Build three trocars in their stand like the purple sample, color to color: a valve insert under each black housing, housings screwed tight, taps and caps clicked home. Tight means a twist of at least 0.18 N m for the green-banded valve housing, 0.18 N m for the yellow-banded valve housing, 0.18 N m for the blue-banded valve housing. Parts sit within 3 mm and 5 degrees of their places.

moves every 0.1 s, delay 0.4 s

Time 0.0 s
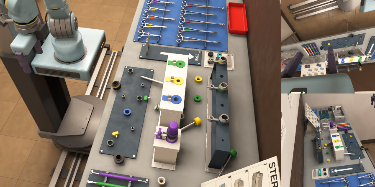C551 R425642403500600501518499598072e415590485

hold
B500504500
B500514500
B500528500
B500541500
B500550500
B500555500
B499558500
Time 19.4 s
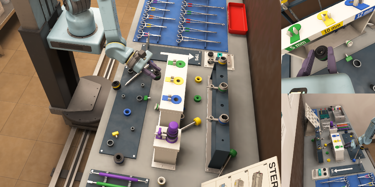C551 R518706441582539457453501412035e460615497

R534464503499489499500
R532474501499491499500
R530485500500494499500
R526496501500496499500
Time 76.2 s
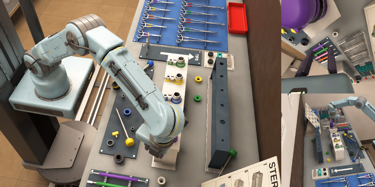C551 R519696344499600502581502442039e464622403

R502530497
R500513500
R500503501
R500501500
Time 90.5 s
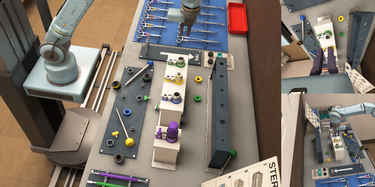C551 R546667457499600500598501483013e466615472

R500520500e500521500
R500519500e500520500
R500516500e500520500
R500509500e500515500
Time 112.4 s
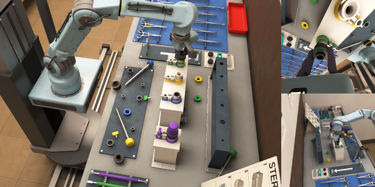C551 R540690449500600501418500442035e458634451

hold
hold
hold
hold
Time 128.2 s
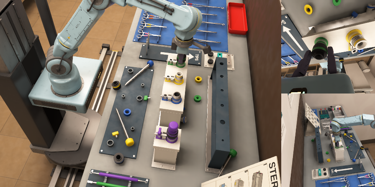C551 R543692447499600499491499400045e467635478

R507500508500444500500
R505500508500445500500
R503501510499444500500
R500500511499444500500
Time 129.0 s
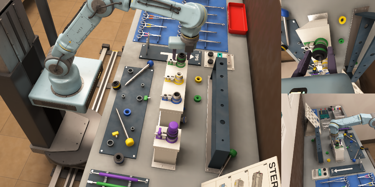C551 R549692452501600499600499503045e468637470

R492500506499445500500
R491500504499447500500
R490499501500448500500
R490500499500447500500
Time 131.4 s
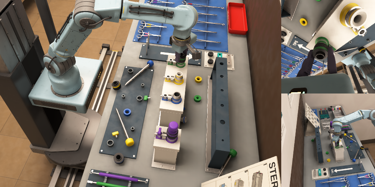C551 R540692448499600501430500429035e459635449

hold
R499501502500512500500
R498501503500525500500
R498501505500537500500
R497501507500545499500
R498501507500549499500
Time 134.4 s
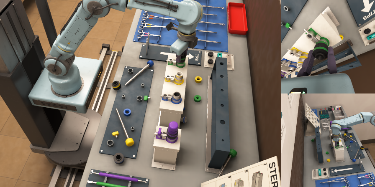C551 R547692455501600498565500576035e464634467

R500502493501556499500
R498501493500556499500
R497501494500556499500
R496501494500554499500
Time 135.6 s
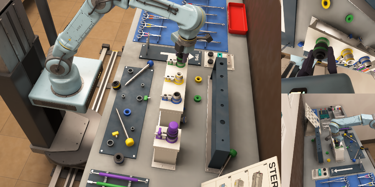C551 R546693448499600499546499411035e469636475

R493501500500543499500
R494501501500536500500
R497501501500521500500
hold
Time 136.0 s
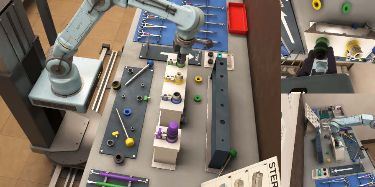C551 R544693448499600499508500400035e468636477

R500501500500501500500
hold
R500501500499500500510
hold
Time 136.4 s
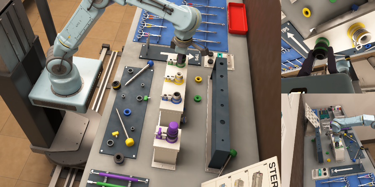C551 R542693448499600500464500407035e467636480

hold
hold
hold
R501499498500491500500
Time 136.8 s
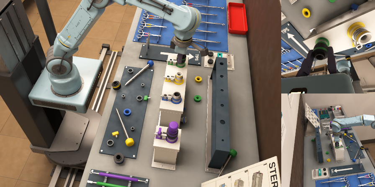C551 R542693448499600499464499407041e467635481

R503499496500480500500
R506499496500466501500
R508500499500453501500
R510500501500447500500
R509500503500445500500
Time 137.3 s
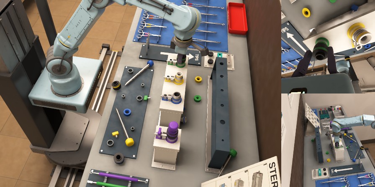C551 R542693448499600499469499405045e467635480

R508501505499446500500
R507500507499446500500
R506499509500445500500
R504500510500445500500
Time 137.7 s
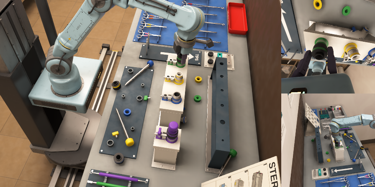C551 R546693447499600499534499406045e469636475

R501501508500454500500
R497500506500465500460e495497493
R497500503499479500460e495497494
R498499502499492500460
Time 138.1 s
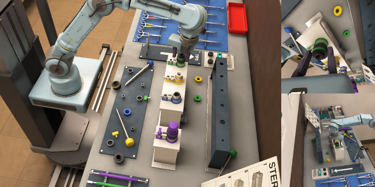C551 R549693450501600499592499462045e469637472

R500500501500499500464
hold
hold
hold
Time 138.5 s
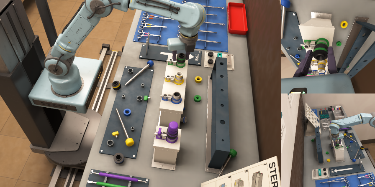C551 R548693452502600499599499515036e467636469

hold
R500501499500512501500
R500501497500523501500
R500501497501522500500
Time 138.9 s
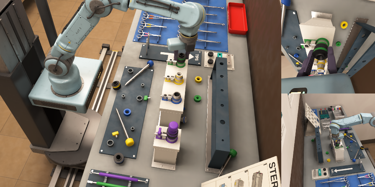C551 R548693453502600499599499516035e467636469

R499501497501521500500
R499501496500527500500
R498501496500534500500
R498501496500531500500
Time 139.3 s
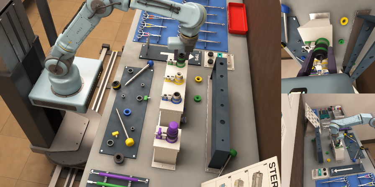C551 R548693452500600499600500495035e468636470

R498501497500523500500
R498501498500516500500
R499501499500511500500
R499501500500507500500
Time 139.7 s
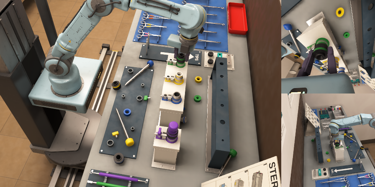C551 R548693450500600499589499454035e468636471

hold
hold
R500500500500500500500
hold
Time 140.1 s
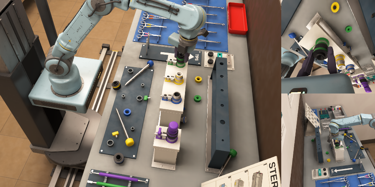C551 R547693449500600499577499436035e468636472

hold
hold
R500500500500500500510
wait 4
R500500500
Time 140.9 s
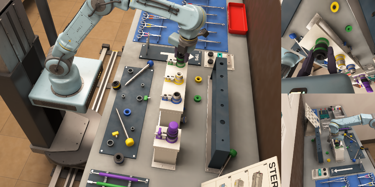C551 R547693449500600499576499436036e468636472

R502501499500501500500
hold
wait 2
R500494499
R500487499499500500500
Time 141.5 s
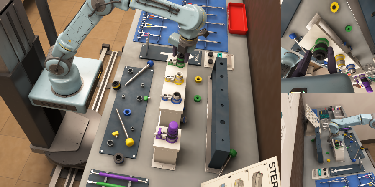C551 R548693449500600499576499435045e469637472

R500480499
R499476500
R495479499500497500500
R490484500500494500500
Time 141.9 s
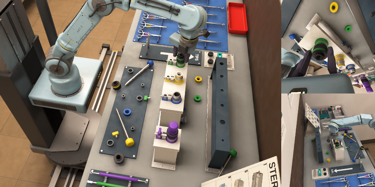C551 R548692448500600499576499435045e469637472

R481490500500491500500
R472496500500487499500
R463501500500481498500
R457505501499476498500
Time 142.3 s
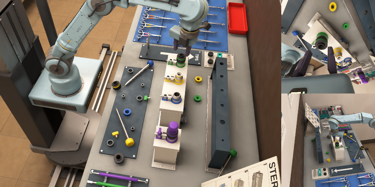C551 R547683448500600498577499436045e468636472

R453508501499473498500
R451512501498470497500
R453516501497470497500
R454520502497469497500
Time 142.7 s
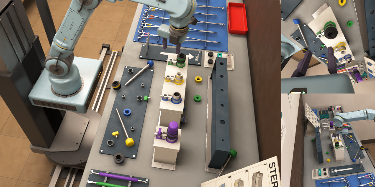C551 R535681448502600498589497454045e455628472

R455523502497469497500
R456526502496469497504
R458529502495470496500
R459532502494472496500
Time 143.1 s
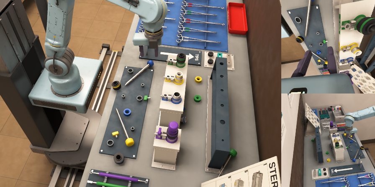C551 R515686448508600497600492496045e433620473

R460534502494474496500
R465534502495478497500
R473532501496483497500
R482528501496488498500
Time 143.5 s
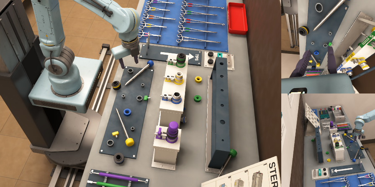C551 R495697449516599497589487543049e414617475

R491519501498493499500
R497509500499497500500
R500503499
hold
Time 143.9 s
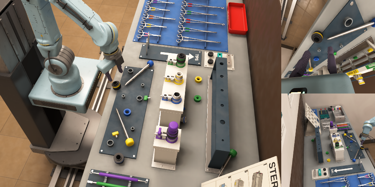C551 R480712449523597496569487572049e404617476

hold
R500500500
hold
hold
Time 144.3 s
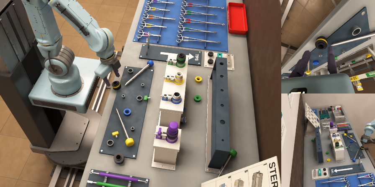C551 R477717450524597495563488576049e405617475

R501506500
R503511500
R504513500
R504513500
R503513500
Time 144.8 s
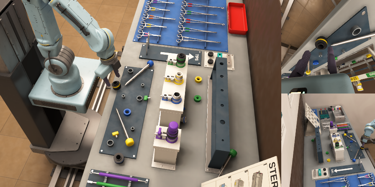C551 R477718450524597495564488576049e405617475

R502511500
R501506500
hold
hold
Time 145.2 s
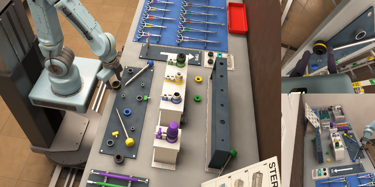C551 R479724449524597495563488576049e411617474

R499502498
R499504497500500500460
R499503498500500500460
R500501499500500500460
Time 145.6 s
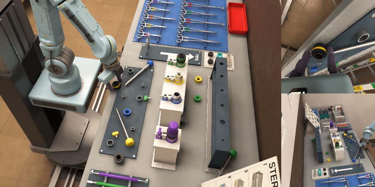C551 R479726449524597495564488576049e415617474

R500500500500500500462
hold
R500500500
hold
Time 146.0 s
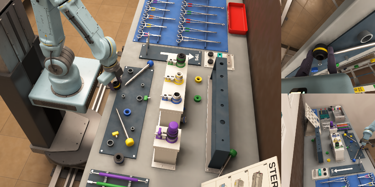C551 R479727449524597495564488576035e416617474

hold
R501496500499498500500
R502491499498495501500
R507483497497488503500
R515475496495481505500
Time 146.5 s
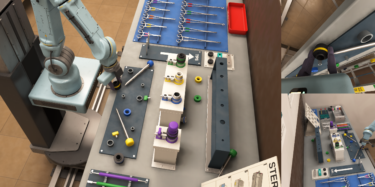C551 R479727449524597495563488576034e416617474

R521470494493474507500
R525468492492468509500
R527470492493464509500
R528472492494462509500
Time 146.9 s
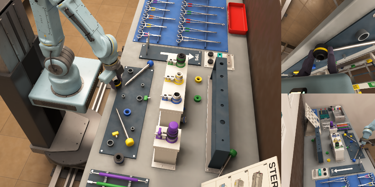C551 R481723448523597495556491582034e414617474

R527474492494462509500
R526476492496462508500
R526477491497461508500
R527477490498460507500
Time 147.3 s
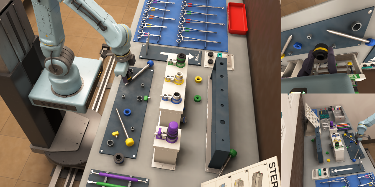C551 R491710445513599493513505599034e418617474

R527478490499460506500
R526479489501460505500
R528481488501460505500
R530481487502460504500
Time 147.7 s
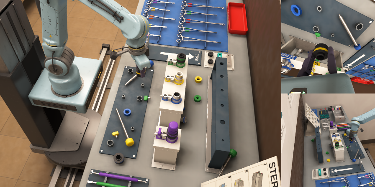C551 R503698442505600492455510589034e428619473

R530482486502461502500
R531484484502462501500
R530488485502467501500
R528493485502472501500
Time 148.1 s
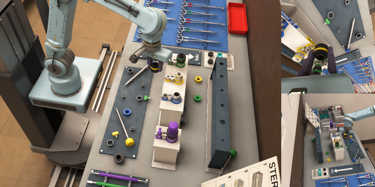C551 R515689437501600494412503547034e439622469

R521502488502478501500
R516509492501483500500
R509510496501490500500
R503506499501495500500
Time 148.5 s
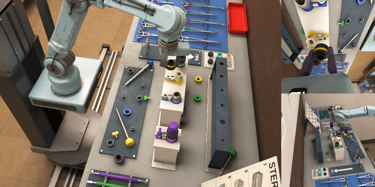C551 R529682430500600498400500493034e452628463

R500503500
hold
hold
R500500500
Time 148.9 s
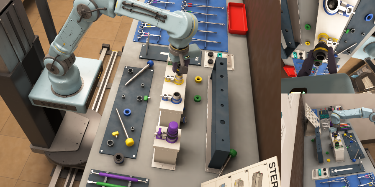C551 R536685427500600500406500467034e460633458

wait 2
R500501500
R500502499499500500500
R500504499
R499505500
R499505500
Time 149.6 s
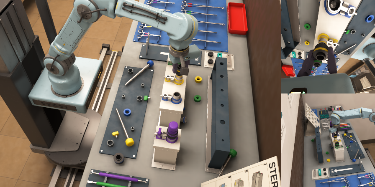C551 R536686427500600501406500466034e460633457

R500505500
R500506500
R500506500
R500505500
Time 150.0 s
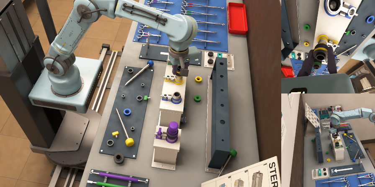C551 R536687426500600500406500466034e460633457

R500505500
R500506500
R500506500
R500505500
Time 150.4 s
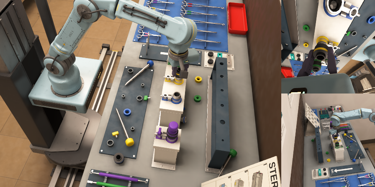C551 R536690426500600500406500466034e460633457

R500500500
hold
hold
hold
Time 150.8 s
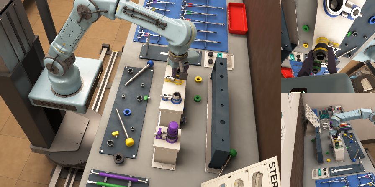C551 R536691426500600500406500466034e460633457

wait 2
R500501501500511500500
R499502503500525500500
R499502506500537500500
R500502507500546500500
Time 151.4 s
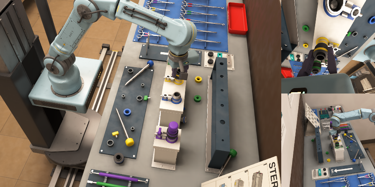C551 R536691426500600500406500466034e460633457

R502502507500550500500
R503502507500551500500
R504502506500551500500
R505502506500552500500
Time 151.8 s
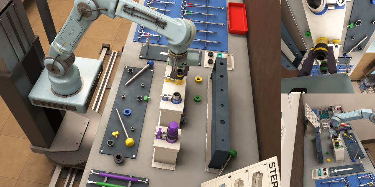C551 R536691428500600500400500508034e460632459

R507502505500554499500
R507502503500554499500e511506514
R508502501500554500500e513507513
R508502500500555500500e513508511
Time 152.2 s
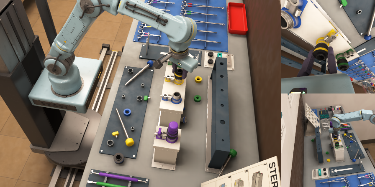C551 R537692431500600500433500575034e461633464

R508502498500555499500e513508510
R507502496500556499500e514510509
R507502494500558499500e515510509
R506502493500559500500e515511508
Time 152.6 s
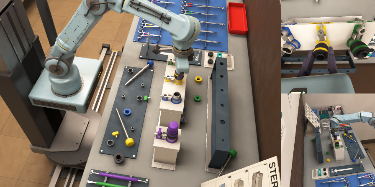C551 R540692432500600500509500600034e466635469

R504502492500559499500e514511508
R502502491500559499500e513512509
R500502491500558499500
R498502491500558500500
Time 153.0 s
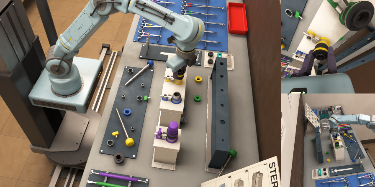C551 R543692431500600500581500558034e472639473

R497502491500559500500
R495502492500559500500
R493502493499559500500
R492502495499558500500e513514516
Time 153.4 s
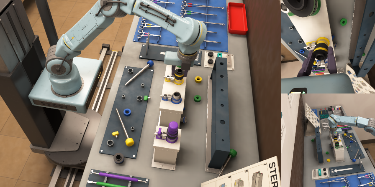C551 R544692427500600500597500474034e478644476

R492502497499558500500
R491502499499559500500
R491502501499559500500
R492502503500559500500
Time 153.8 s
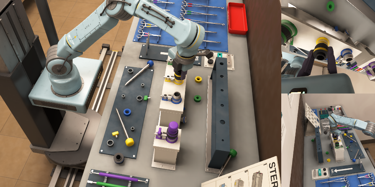C551 R542692424500600500541500409034e482649480

R493502504500558500500
R494502506499558500500e517528515
R495502507499558500500e518530513
R497502508500559500500
